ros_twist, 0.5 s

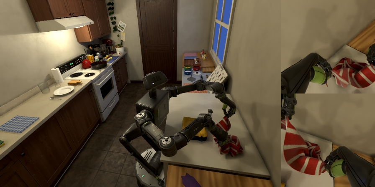R 549 -62 968, -2 18 -98, 100 3 -1, 0, tips 16 45 122, 21 58 125, 4 54 124, -12 53 121, -28 54 109. L 562 117 1057, -1 -17 -99, -100 -7 2, 0, tips 16 -42 123, 22 -55 125, 5 -53 124, -13 -50 122, -28 -52 109. Base. Camera 565 -905 1795, -52 70 -49, 84 54 -11

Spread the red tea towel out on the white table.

right_twist: {linear: {x: 0.037, y: -0.048, z: 0.145}, angular: {x: 0.06, y: -0.12, z: 0.14}}
right_gripper: {position: 0.000}
right_thumb: {thumb_x: 0.001, thumb_y: 0.004, thumb_z: -0.002}
right_index: {index_x: -0.001, index_y: -0.003, index_z: 0.001}
right_middle: {middle_x: 0.000, middle_y: -0.003, middle_z: 0.000}
right_ring: {ring_x: 0.000, ring_y: -0.003, ring_z: 0.000}
right_little: {little_x: 0.000, little_y: 0.000, little_z: 0.000}
left_twist: {linear: {x: 0.014, y: 0.010, z: 0.065}, angular: {x: -0.04, y: -0.20, z: -0.25}}
left_gripper: {position: 0.000}
left_thumb: {thumb_x: 0.000, thumb_y: 0.000, thumb_z: 0.000}
left_index: {index_x: 0.000, index_y: 0.000, index_z: 0.000}
left_middle: {middle_x: 0.000, middle_y: 0.000, middle_z: 0.000}
left_ring: {ring_x: 0.000, ring_y: 0.000, ring_z: 0.000}
left_little: {little_x: 0.000, little_y: 0.000, little_z: 0.000}
cmd_vel: {linear: {x: 0.000, y: 0.000}, angular: {z: 0.000}}
